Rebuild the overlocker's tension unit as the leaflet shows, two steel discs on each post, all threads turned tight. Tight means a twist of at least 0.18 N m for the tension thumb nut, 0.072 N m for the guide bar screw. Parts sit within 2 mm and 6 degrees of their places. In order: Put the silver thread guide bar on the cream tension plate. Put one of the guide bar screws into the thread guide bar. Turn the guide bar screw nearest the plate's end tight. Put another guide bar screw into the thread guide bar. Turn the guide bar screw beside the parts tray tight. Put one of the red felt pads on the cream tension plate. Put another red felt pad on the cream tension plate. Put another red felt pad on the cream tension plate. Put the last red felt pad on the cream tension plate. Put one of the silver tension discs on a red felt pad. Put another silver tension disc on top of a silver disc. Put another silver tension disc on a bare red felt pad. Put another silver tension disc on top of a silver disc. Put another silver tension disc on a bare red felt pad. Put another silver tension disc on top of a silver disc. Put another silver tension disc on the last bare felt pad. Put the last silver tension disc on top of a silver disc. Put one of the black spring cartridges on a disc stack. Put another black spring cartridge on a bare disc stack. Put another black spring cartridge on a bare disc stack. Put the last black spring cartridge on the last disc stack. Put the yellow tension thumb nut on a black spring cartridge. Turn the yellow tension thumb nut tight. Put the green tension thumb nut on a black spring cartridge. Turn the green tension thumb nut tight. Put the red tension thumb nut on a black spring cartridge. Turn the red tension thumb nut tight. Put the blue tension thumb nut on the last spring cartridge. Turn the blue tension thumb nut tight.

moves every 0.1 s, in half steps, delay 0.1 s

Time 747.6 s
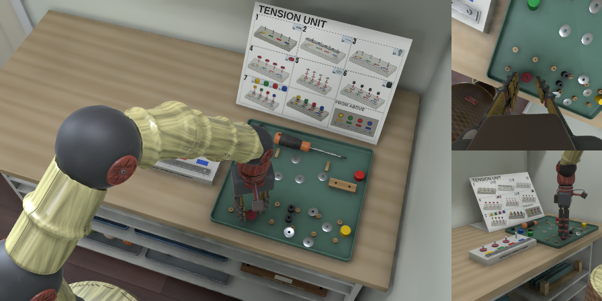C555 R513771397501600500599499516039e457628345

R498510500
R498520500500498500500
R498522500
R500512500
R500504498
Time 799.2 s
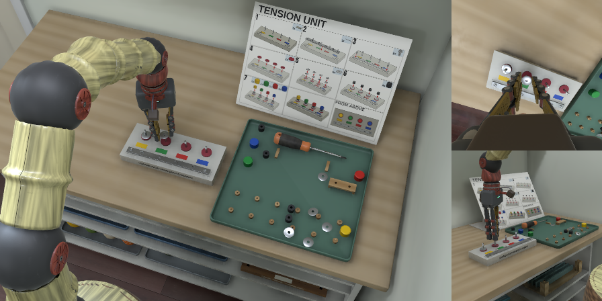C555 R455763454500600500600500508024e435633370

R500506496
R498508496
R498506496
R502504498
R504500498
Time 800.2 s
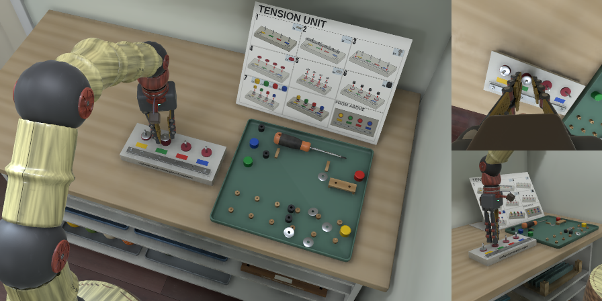C555 R455767454500600500600500508024e436634371

R500498498
R500502498
R500506498
R500508498
R500508498
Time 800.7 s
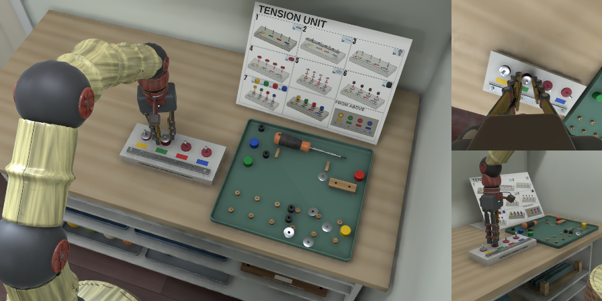C555 R455768454500600500600500508024e436635372

R500508496
R502506496
R502502496
R500500498
R500498498
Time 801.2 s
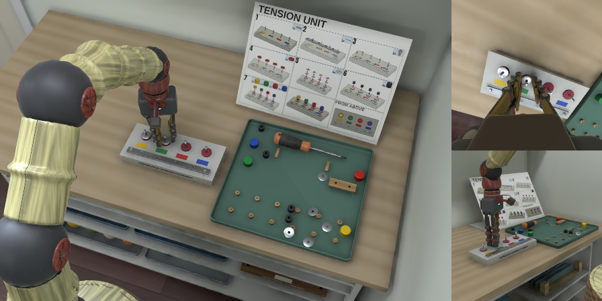C555 R455770454500600500600500508024e436636373

hold
hold
R500498498500500500510
hold
hold
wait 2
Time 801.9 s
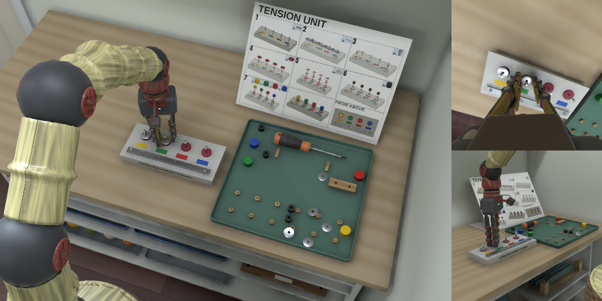C555 R455771454500600500600500508028e436636373

hold
R502486496
R500466496
R509452491502506500500
R531450480500524500500
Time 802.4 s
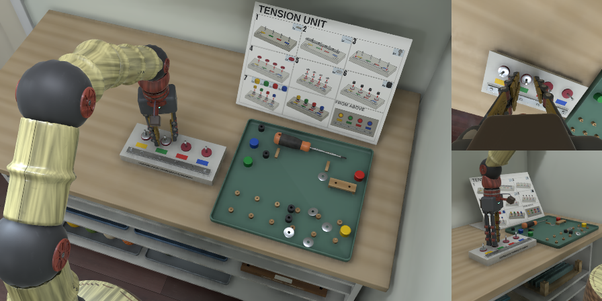C555 R455768454500600500600500508034e436635371

R558460468500542500503
R579480454500556500500
R590494447500562500500
R594498445498564500500
R594496445498566500500
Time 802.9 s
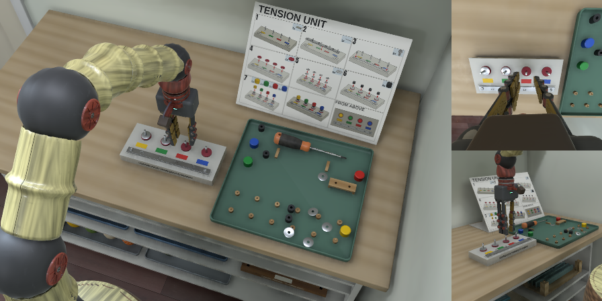C555 R471761444500600501595501468034e441630363

R592496445500566498500
R592496445500566498500
R594496443498566498500
R594498445498566498500
R594498445500564498500
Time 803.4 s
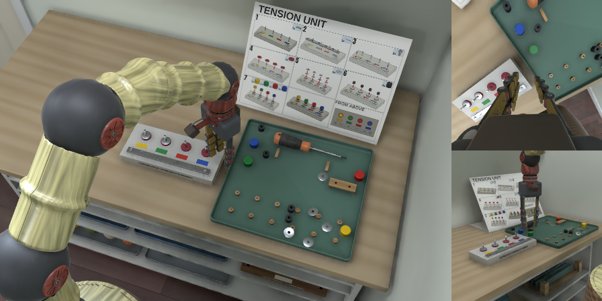C555 R497760430500600501558501418037e451630357

R594498445500564498500
R594496445498566498500
R594496447498566498500
R594498447500564498500
R594498445500564498500
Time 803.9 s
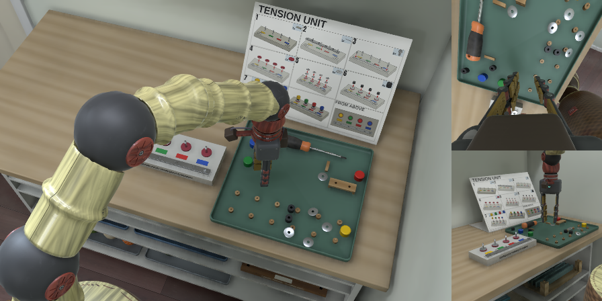C555 R523760415500600500499500400037e462631353

R590498447500564500500
R585504452498560498500
R571516459498552498500
R554526468500544498500
R535534479500536498500
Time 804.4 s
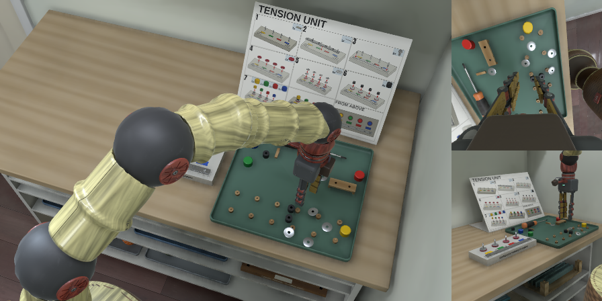C555 R547762402499600500445500416037e474636350

R517536489500526498500
R506528496500514498500
R498516500
R496504500
R496498500500500498500
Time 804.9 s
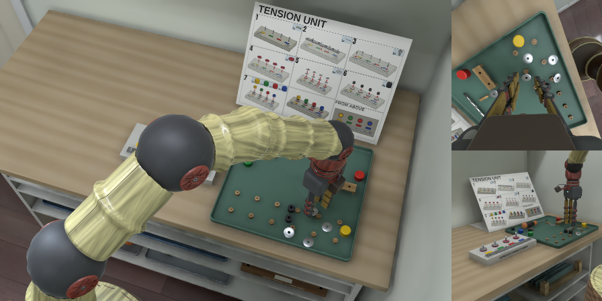C555 R552771399500600500429500430037e480641351

hold
hold
hold
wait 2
R496498500
hold
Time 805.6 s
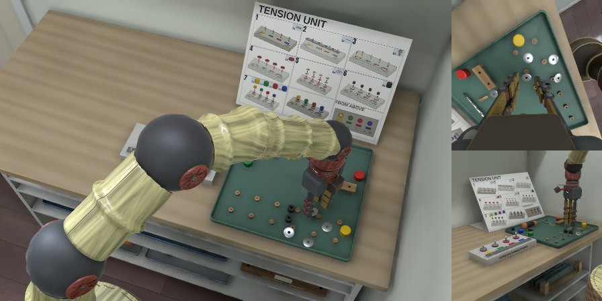C555 R552771399501600500429500430037e480641351

hold
hold
R498510498
R500524498
R500526500
R500516500
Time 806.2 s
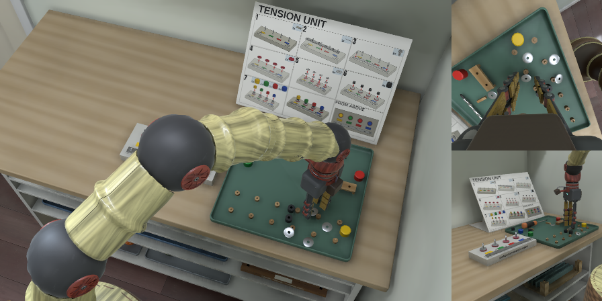C555 R552774399500600500429500430037e481642352

R496506498
R496498498
hold
R498496500500498500483
hold
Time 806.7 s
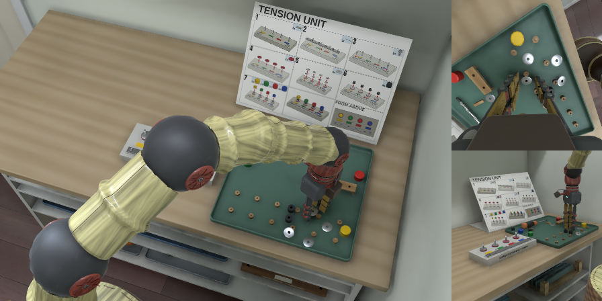C555 R552777399500600500429500430037e482643352

hold
hold
hold
hold
hold
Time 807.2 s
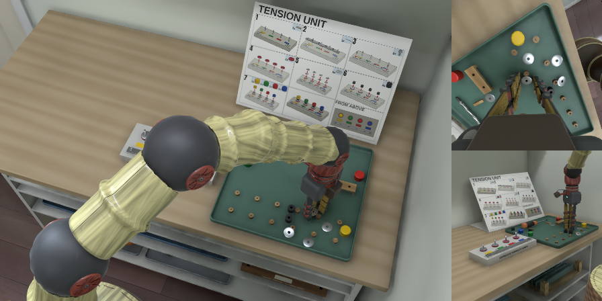C555 R552777399500600500429500429027e482643352

hold
hold
hold
R496476500
R488456505
R461454519500490500500
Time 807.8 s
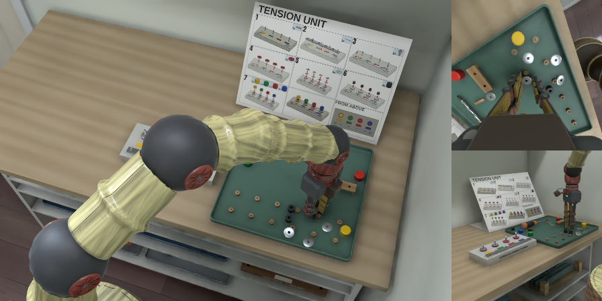C555 R552774400500600500429500429023e481643352

R432466535500478500500
R411474547500470500500
R405476551500466500500
R403480551500466502500
R404480553500466502500
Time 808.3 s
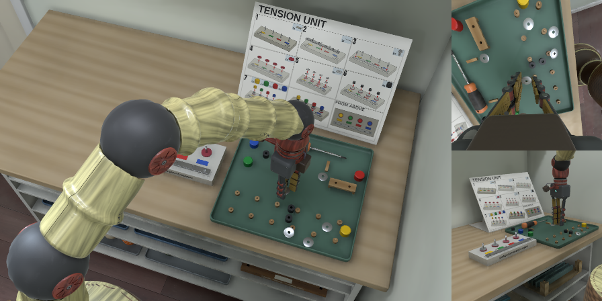C555 R534767409501600500446501416023e469635353

R402482553500466502500
R402482553500466502500
R401484551500466502500
R403486551502466502500
R403488551502466502500
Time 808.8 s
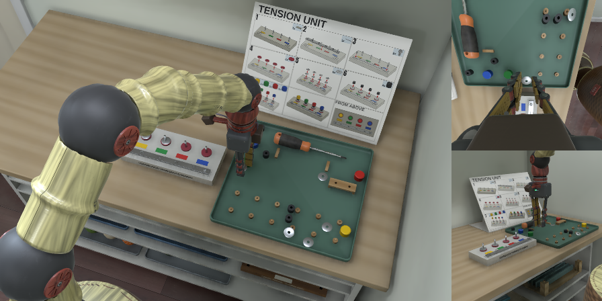C555 R505762426501600500478500402023e455631356

R403488551500466502500
R403492551500466502500
R406494553500466504500
R405496551500466504500
R409496549502466502500
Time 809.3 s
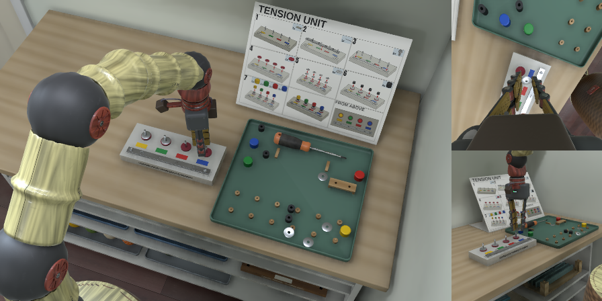C555 R478761440501600499510499401023e444630361

R417498544502470502500
R427496539502474502500
R442498530502480502500
R456500523500484502500
R469504516500490502500
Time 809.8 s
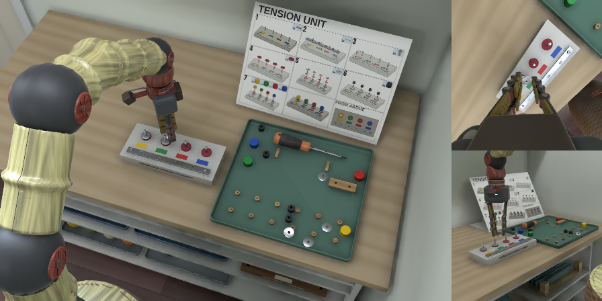C555 R458761451501600500534500406023e436631366

R481506509
hold
R498498498
hold
hold
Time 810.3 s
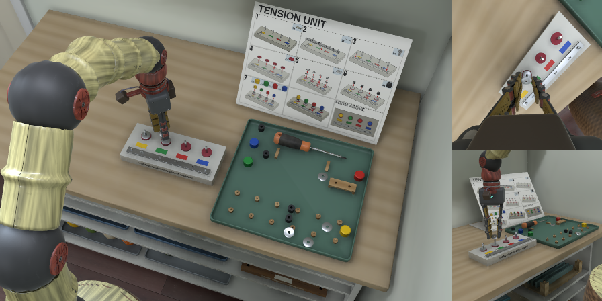C555 R455762453500600500537500407023e435632369

hold
hold
R504496496
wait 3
R500498498
R502500498
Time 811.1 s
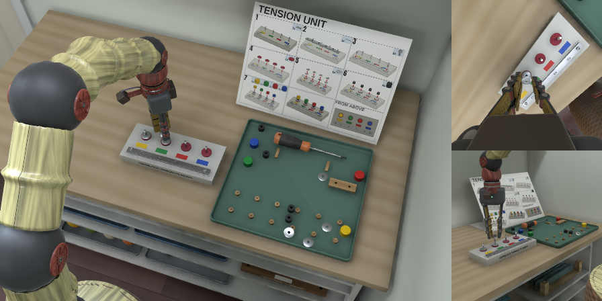C555 R455762453500600500537500407023e435632369

hold
R502504498
R502506496
R500508496
R500508498
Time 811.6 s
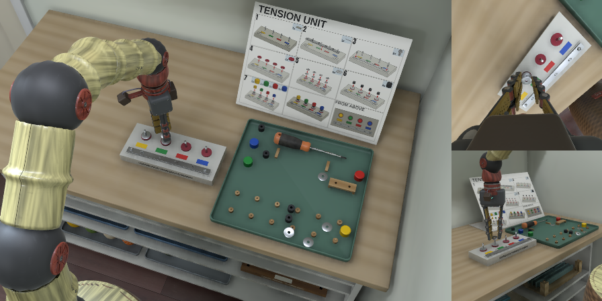C555 R455764453500600500537500407023e435633370

R500508498
R500512500
R500508500
R502502496
R504500494
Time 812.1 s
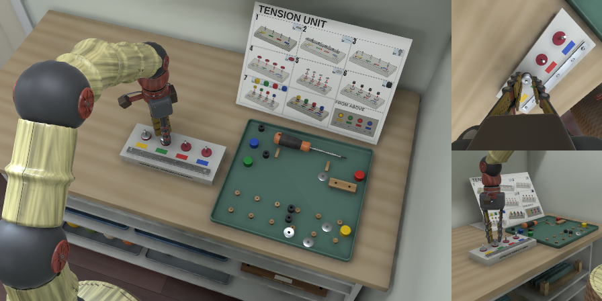C555 R455767453500600499537499407023e436634371

R506500496
R504500498
R500500498
R498500496
R500502496
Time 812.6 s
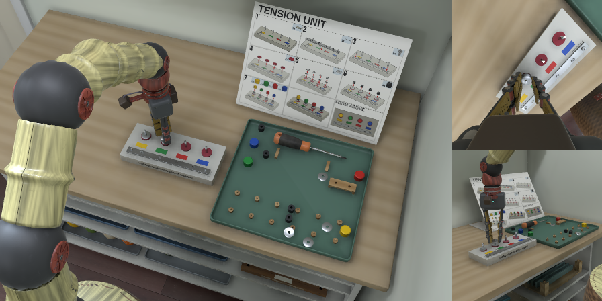C555 R455767453500600500537500407023e436634371

R502504498
R502508498
R502512498
R502514496
R502490498
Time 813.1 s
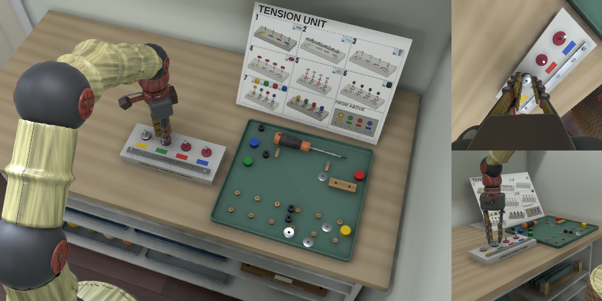C555 R455768453500600500537500407023e436635372

hold
hold
hold
hold
hold
hold
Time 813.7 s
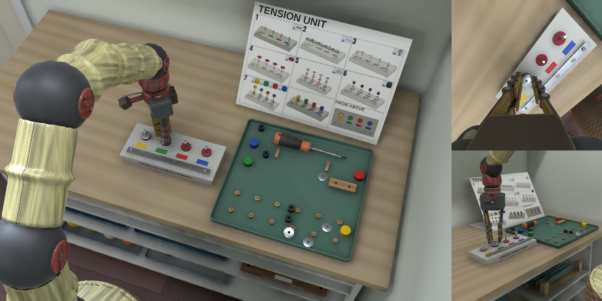C555 R455768453500600500537500407023e436634371

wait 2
R504496498
R506498498
R504498500
hold
R502498498
R502498496
R502500498
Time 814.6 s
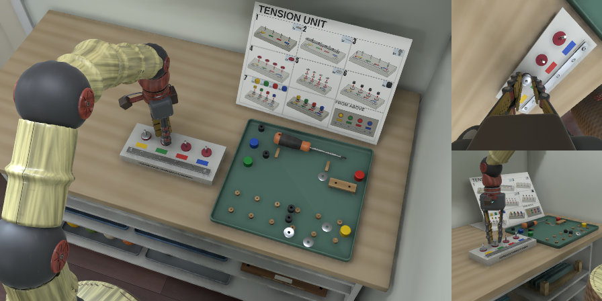C555 R455768453500600500537500407023e436634371

R502502498
R504506498
R504508498
R504510498
R504506498
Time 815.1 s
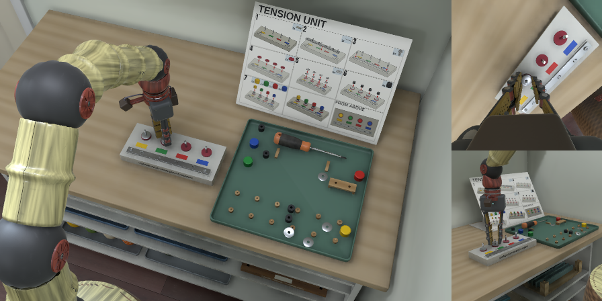C555 R455769453500600500537500407023e436635372

R504504498
hold
hold
R500496498500500500500
hold
hold
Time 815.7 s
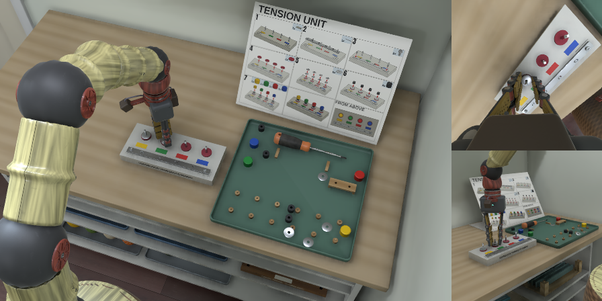C555 R455770453499600500537500407023e436636372

hold
hold
hold
hold
hold
R500496498500500500511
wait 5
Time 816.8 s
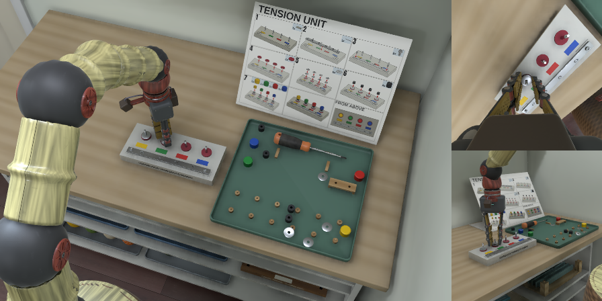C555 R455770453500600499537500407026e436635372

hold
hold
R500494496
R502480496
R506462496502500498500
R519452485502496498500
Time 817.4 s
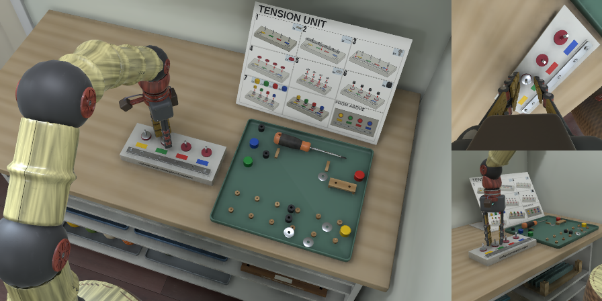C555 R455769453500600499537500407034e436635372

R536452467500490500503
R557468450500486502500
R574488437500486500500
R579498430500484500500
R579498430500482500500
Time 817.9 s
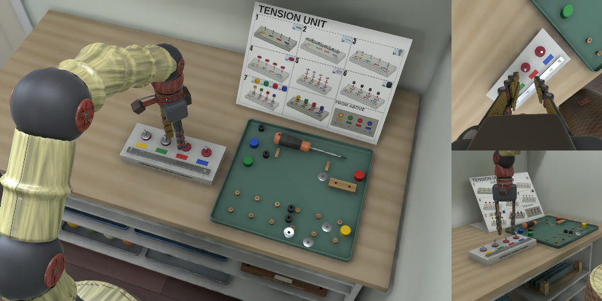C555 R467760443500600501545501411037e439629362

R579496430498482498500
R579498430498484498500
R579498430500484498500
R579498428500484498500
R579496428498484498500
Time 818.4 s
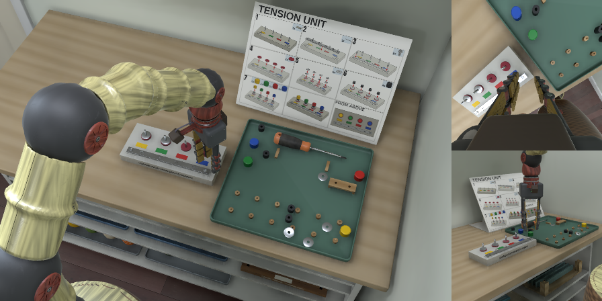C555 R489760425499600501559501419037e446627352

R579496430498482498500
R579498432500482498500
R579498430500484498500
R579498430498484498500
R579498432498482498500
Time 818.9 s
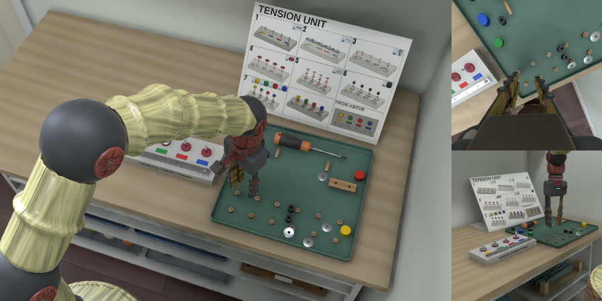C555 R510760406499600501571501430037e453626345

R577498434500482498500
R574500437500484496500
R564512443498486496500
R551524454498488498500
R534534471498490498500
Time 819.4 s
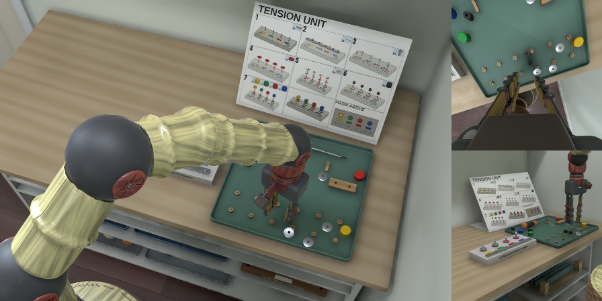C555 R530761389500600501581501442037e462628340

R519536485500492498500
R505530492
R500520496
R498508498
hold
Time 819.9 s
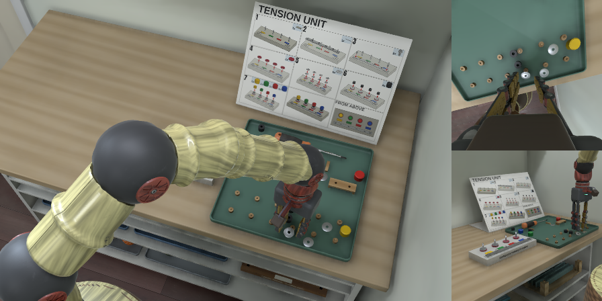C555 R536770384500600501584501446037e468632341

hold
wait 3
R498498500
R496498500
hold
hold
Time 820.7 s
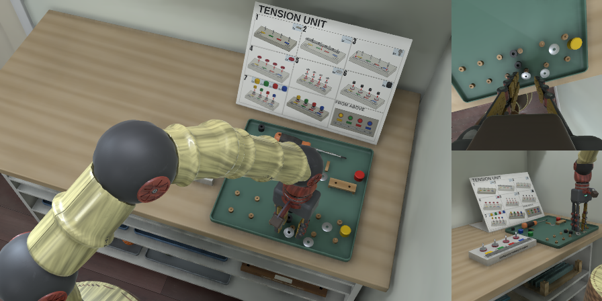C555 R536771384500600500584500446037e469632342

hold
R498512500
R496526502500498500500
R496526502
R498514500
R498506498
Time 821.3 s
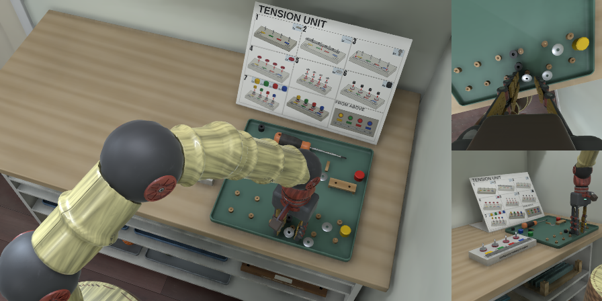C555 R535776385500600500585500447037e471634343

hold
hold
R498496498500500500483
hold
hold
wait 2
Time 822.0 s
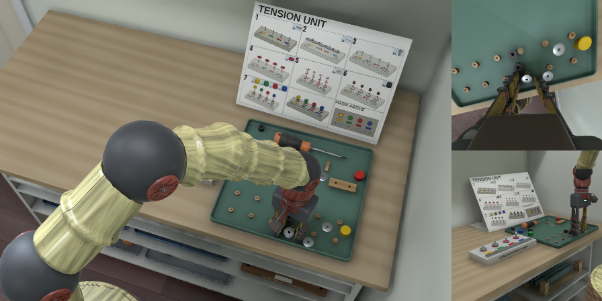C555 R535777385500600500585500447037e471634343

hold
hold
hold
hold
hold
R496478502
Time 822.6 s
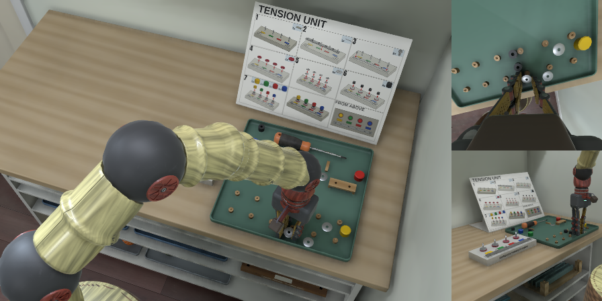C555 R535777385500600500585500447023e471634343

R490460507
R472454524
R449462544
R434470561
R427476569
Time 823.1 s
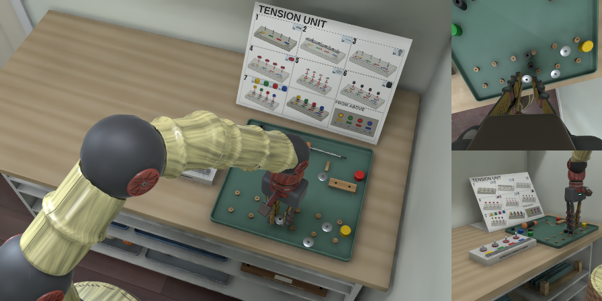C555 R528768392501600500585500447023e465630343

R423478570
R423478568
R423480568
R425482570
R425482572
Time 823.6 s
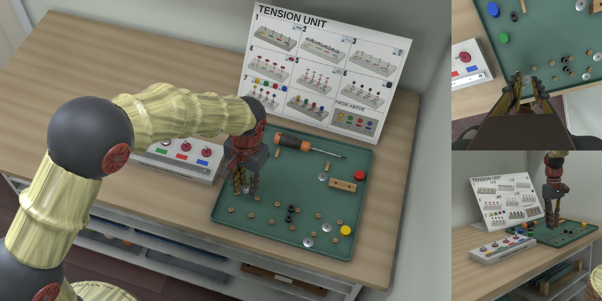C555 R507763411501600500585499447023e454627348

R423484570
R423488570
R425490570
R427494569
R431496565
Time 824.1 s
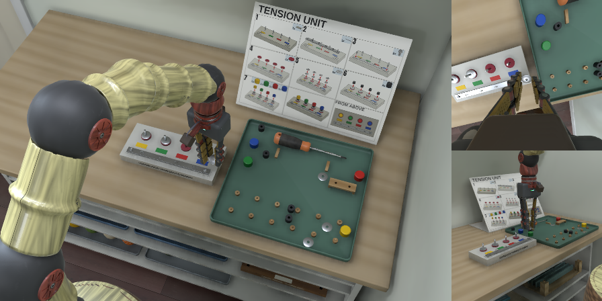C555 R486760431501600500585499447023e446628355

R438498557
R445498548
R457498539
R466500531
R477504520
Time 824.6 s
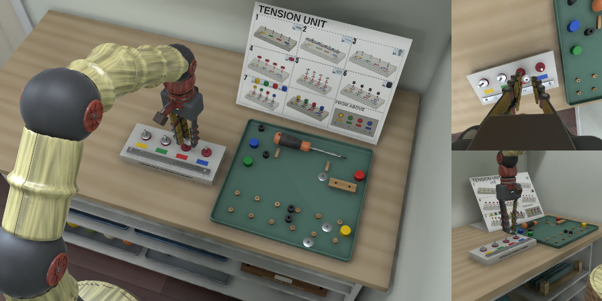C555 R471760446501600500585499447023e441630363

R487506511
R494504504
hold
hold
hold
hold
